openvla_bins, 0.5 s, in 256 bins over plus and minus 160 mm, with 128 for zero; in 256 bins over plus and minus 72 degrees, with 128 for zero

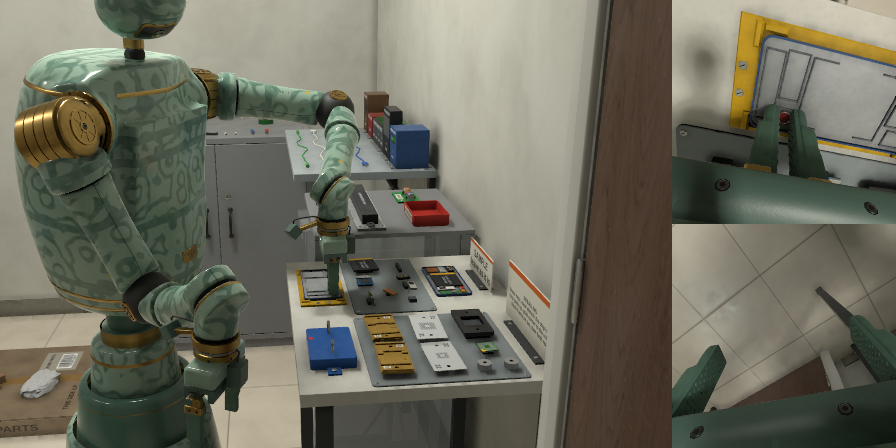R -181 299 1069, -6 94 32, 28 -30 91, 110. L -6 132 1495, 1 95 30, -10 -30 95, 10. Base. Camera 604, -1 -95 -31

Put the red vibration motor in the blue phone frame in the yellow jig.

128 128 128 128 128 128 255 128 122 126 128 128 128 58 128 128 128
